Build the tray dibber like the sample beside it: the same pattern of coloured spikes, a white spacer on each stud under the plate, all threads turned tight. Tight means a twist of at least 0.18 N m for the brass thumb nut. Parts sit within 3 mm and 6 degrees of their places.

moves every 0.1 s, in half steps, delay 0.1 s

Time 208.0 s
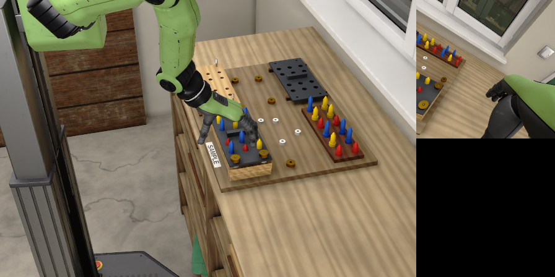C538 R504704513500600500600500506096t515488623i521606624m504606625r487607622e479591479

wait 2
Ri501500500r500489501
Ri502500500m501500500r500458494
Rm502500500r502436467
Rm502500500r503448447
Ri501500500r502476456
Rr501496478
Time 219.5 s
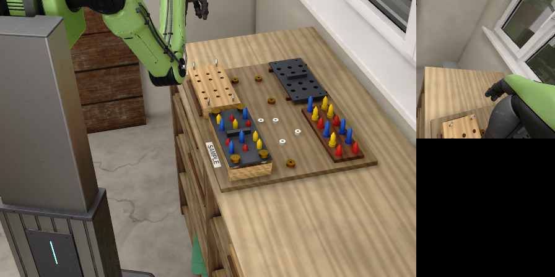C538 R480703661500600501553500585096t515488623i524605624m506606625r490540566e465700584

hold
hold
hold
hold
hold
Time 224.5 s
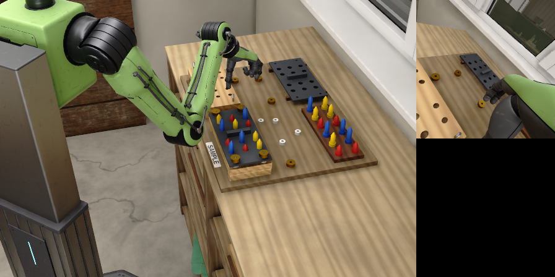C538 R521733625500600500583500556078t515499624i524590625m506595625r490540566e479727555

R542506479500520500500t500514500i500487500m500488500
R544506478500520500500t500513500i500488500m500488500
R544506478500520500500t500511500i500488500m500488500
R544508478500520500500t500510500i500488500m500488500
R544508478500520500500t500509500i500495500m500488500
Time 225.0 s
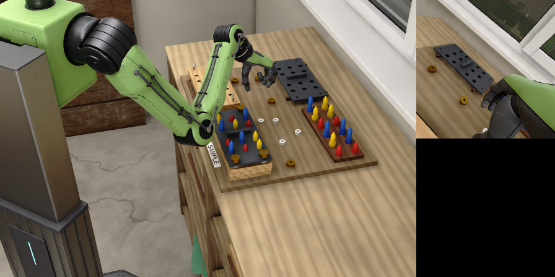C538 R534735619499600500593501537038t515519624i524570626m506574625r490540566e485724551

R544506478499518498500t500509500i500496500m500495500
R544506478499518498500t500503500i500498500m500495500
R544506478500518500500t500503500
R544506478500518500500i500498499m500497499
R544506478502518499500t500501500i500499500m500499500
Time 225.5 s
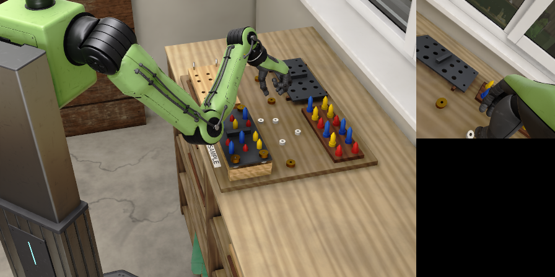C538 R544737614499600500598501522024t515526624i524565625m506566625r490540566e491720549

R544506478502518499500t500502500i500499500m500498500
R544506478500518500500t500501500i500501500m501500500
R544506478500516500500
R542506479499514498500i500501500m500501500
R544506478499514498500
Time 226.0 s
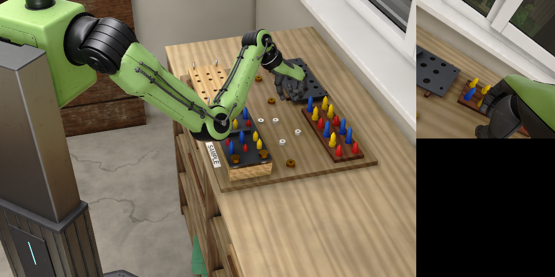C538 R556739609500600500600500506022t515528624i524565625m507565625r490540566e496717547

R544506478500516500500
R542506479500514500500
R542506479500514500500
R542506479500512500500
R544506478499512498500
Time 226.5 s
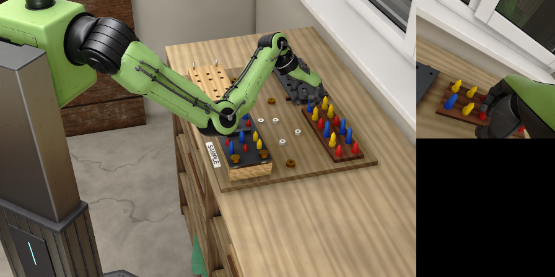C538 R567741603499600500600501492023t515528624i524566625m506565625r490540566e500712547

R544508478499510498500
R538516480500508500500
R526526488
R512530492
R503520497499498498500
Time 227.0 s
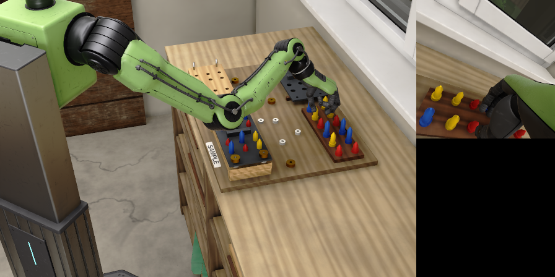C538 R577745599499600500599501486023t515528624i524566625m506565625r490540566e502710548

hold
hold
R500498500
hold
hold
R500506500500500500500
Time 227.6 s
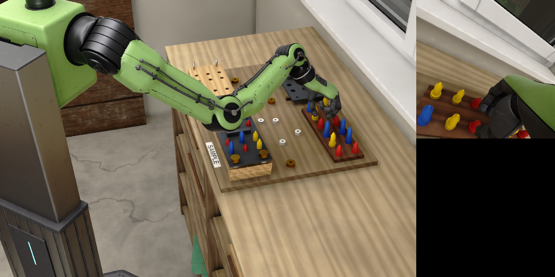C538 R577747598500600500599500487023t515528624i524566625m506565625r490540566e502710547

R500514500
R500524500500498500500
R500530500500496500500
R500528500500496500500
R500524500500496500500
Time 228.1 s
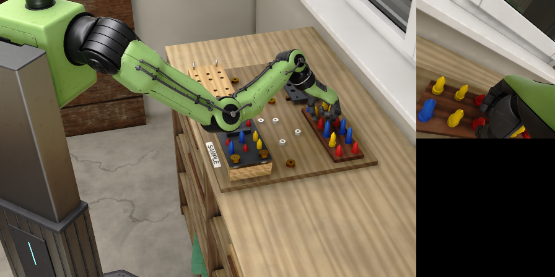C538 R577753598500600500599500489023t515528624i524566625m506565625r490540566e501711547

R500516500
hold
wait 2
Rt500505500i500496500m500495500
hold
Rt500505500i500496500m500495500
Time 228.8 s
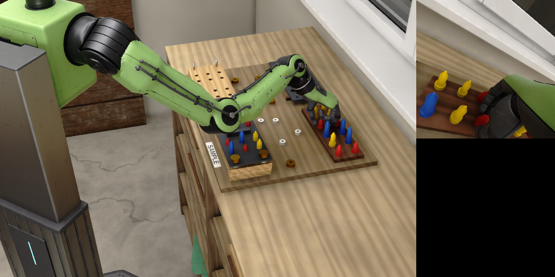C538 R577755598500600500599500490016t515531624i524563625m506562625r490540566e501712547

Rt500505500i500495500m500495500
Rt500504500m500495500
Rt500499500i500495500m500495500
R500500500i500495500m500499500
Ri500495500m500500499
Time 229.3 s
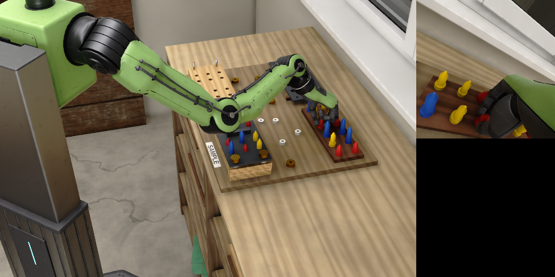C538 R577755598500600500599500490010t515532625i524557626m506557626r490540566e501712547

Ri500495500
Rt500505499i500499499m500498499
Rt501508498i499499499m500496499r500500498
Rr500500497
R498494501i499498499
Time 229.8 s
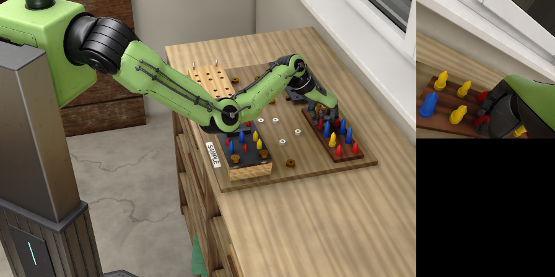C538 R577755598500600500599500490008t515533624i524555625m506557625r490540565e501712547

R498476501500504500500t500505499r500500497
R491460505
R467452516500498500500r500501498
R440456529500490500500
R418468540500480500500
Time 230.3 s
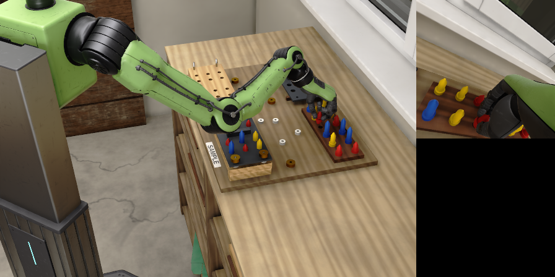C538 R571745601500600500600500491008t515533625i524555625m506557626r490541561e500713546

R407478545500472500500
R403482546500468500500
R406484548501466502500
R410484547499464502500
R411484544498464501500
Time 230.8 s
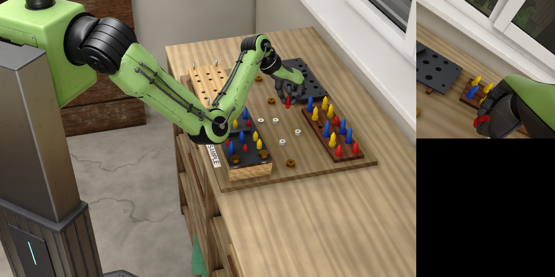C538 R548740612500600500598500517008t515533625i524555625m506557626r490541561e490721547

R415484543500464500500
R419486542501464502500
R419486542501464502500
R420486539501466502500
R422486539500464500500
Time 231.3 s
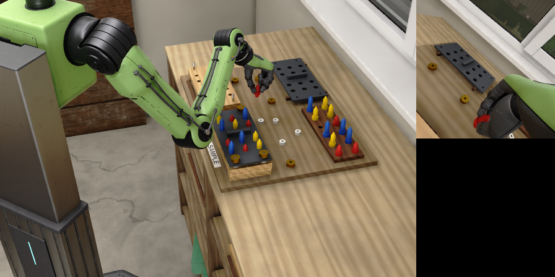C538 R526736622500600500587500549008t515533625i524555625m506557626r490541561e479727553

R422486539500464500500
R424486538501466502500
R426484538501466502500
R426486538500464500500
R425486536500464500500
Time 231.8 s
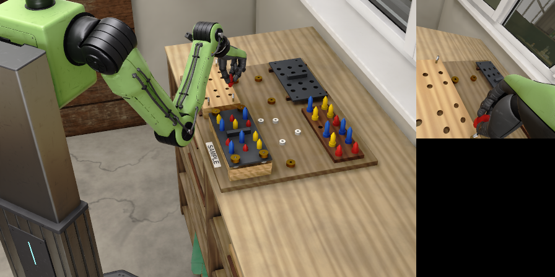C538 R504732633501600500564499577008t515533625i524555625m506557626r490541561e466730563

R427488535501464502500
R433500533501468502500t501504499m500496498r500500499
R446530527501474502500
R460556519500482500500
R480562508
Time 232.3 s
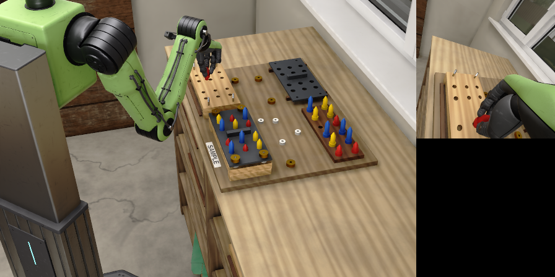C538 R490735640500600500543500590008t515533625i524555625m507556625r490541560e452732567

R494550502500498500500
R498526501
R498508501
hold
hold
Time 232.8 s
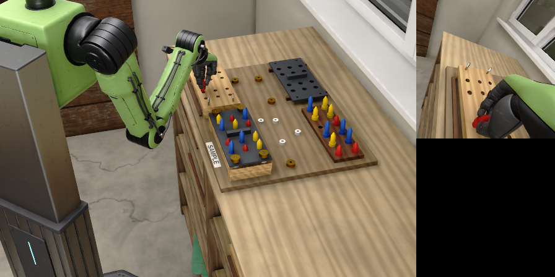C538 R488743641500600500541500591008t515533625i524555625m507556625r490541560e450733564

R503506503
R506514505500502500500
R505520503
R501520502
R500512500
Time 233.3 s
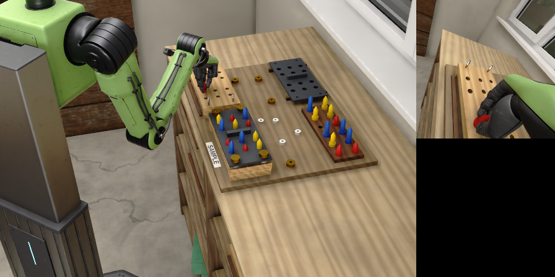C538 R489747642500600500541500591008t515533625i524555625m507556625r490541560e449734563

hold
hold
R500502500t500503499i500499500m500498499
Rt499500500i500501500m499500500
Rt500498500i500502500m500502500
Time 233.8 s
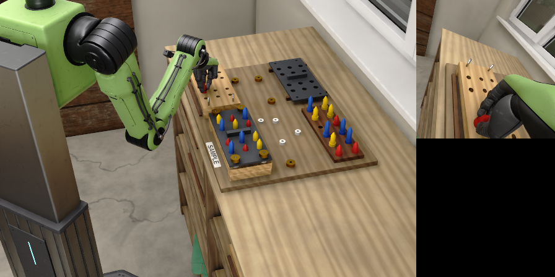C538 R489747642500600500541500591009t515532625i524556625m507556625r490541560e449734563

Rt500497500i500503500m500503500
Rt500496500i500504500m501505500
Rt500495500i500508500m500508500r500500502
Rt500498500r500499503
Rr500499504
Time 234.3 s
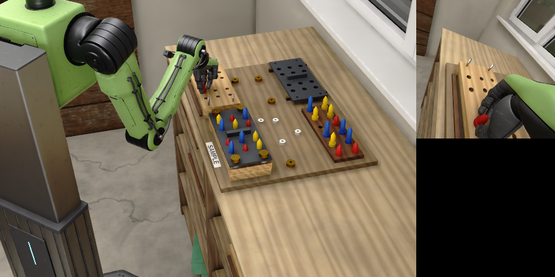C538 R489748642500600500541500591022t515527625i524564625m506565625r490540562e449734563

Rr500499504
Rt500501500
R500486500
R500464500
R514456490500506500500
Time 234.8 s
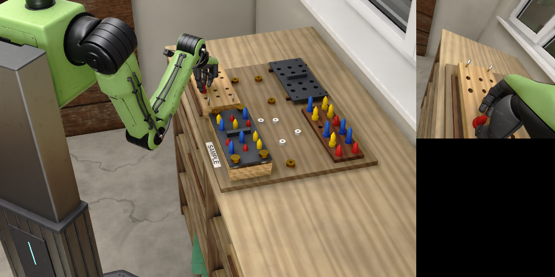C538 R489743641500600500542500591022t515528625i524565625m506566625r490540566e450733564

R535464472500520500500
R554480456500530500500
R562492451500534500500
R562498450500534500500
R562500451500534500500
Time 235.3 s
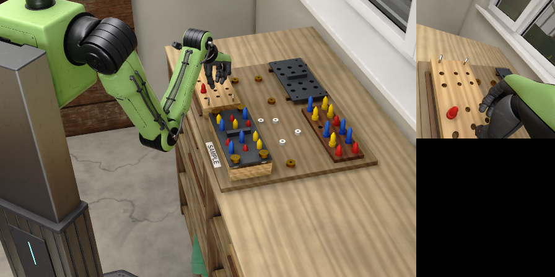C538 R503739630500600501565500576022t515528625i524565625m506566625r490540566e462733557

R561500452500534500500
R561498452500536500500
R561498452498536501500
R561500452498534501500
R557500453499534498500
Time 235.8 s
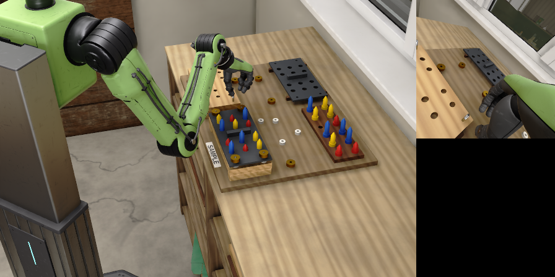C538 R518739619500600500585500553022t515528625i524565625m506566625r490540566e475730547

R557500453500536500500
R555500456500536500500
R555498456499534498500
R554498456499534498500
R552500457500536500500
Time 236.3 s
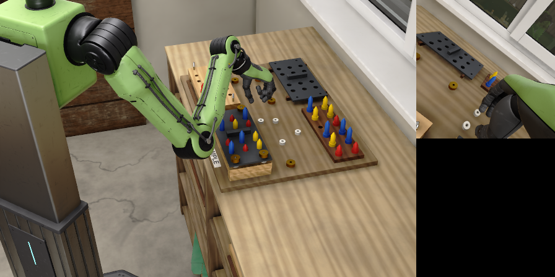C538 R534739606500600501598500520022t515528625i524565625m506566625r490540566e485725539

R550498459500536500500
R550498459498534501500
R550500459498534501500
R548500460500534500500
R546498461499534498500
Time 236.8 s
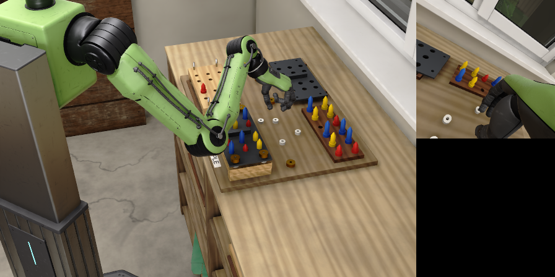C538 R546739596500600500600500490022t515528625i524565625m506566625r490540566e493720536

R546498461499534498500
R546498461500536500500
R547498462500536500500
R547500462500534500500
R548500460499534498500
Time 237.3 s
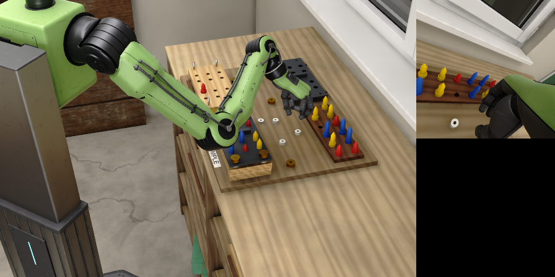C538 R560739585500600500590500456022t515528625i524565625m506566625r490540566e499714536

R548498458499534498500
R552498457500536500500
R557498453500536500500
R563500447500534500500
R566504444499530498500
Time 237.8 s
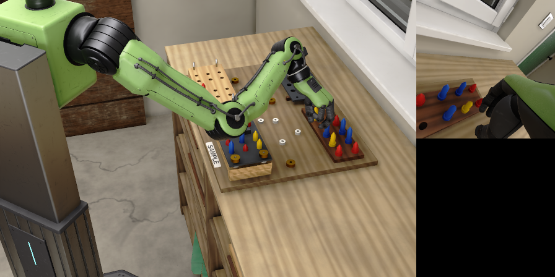C538 R573739574500600500573500431022t515528625i524565625m506566625r490540566e506707538

R568514443499522498500
R555526454500512500500
R530538474500502500500
R508534491499496498500
R499518498
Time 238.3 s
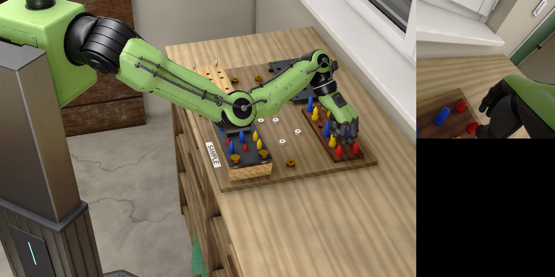C538 R585746565500600500566500425022t515528625i524565625m506566625r490540566e509703539

hold
hold
R499508498
R498518499500498500500
R498528499500496500500
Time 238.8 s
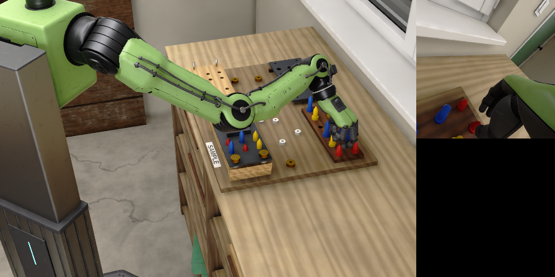C538 R585749565500600500567500426022t515528625i524565625m506566625r490540566e508704538

R498530499500494500500
R500528500500494500500
R501522502500494500500
hold
R498504501
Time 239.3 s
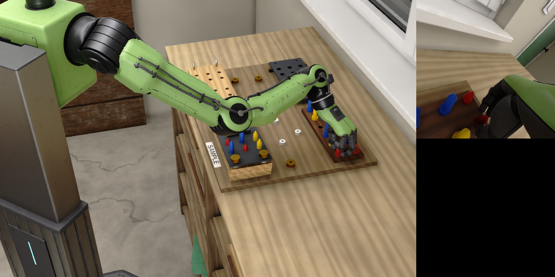C538 R585755565500600500570500429022t515528625i524565625m506566625r490540566e507706538

hold
R500500500
Rt500505500i500496500m500496500
Rt500506500i500495500m500495500
Ri500495500m500495500
Rt500505500i500495500m500495500
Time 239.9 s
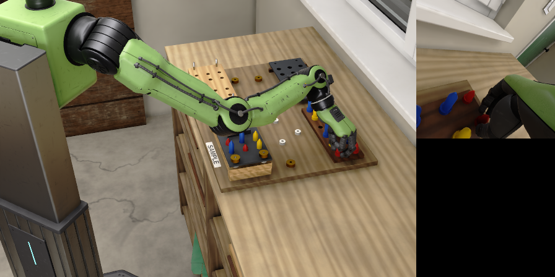C538 R585755565500600500570500428013t515533625i524561625m506561625r490540566e507706538

Rt500501500i500495500m500495500
Ri500495500m500495500
Ri500494500m500500499
Rt500501499i500494499m500501499
Rt500506498i499498499m500498499
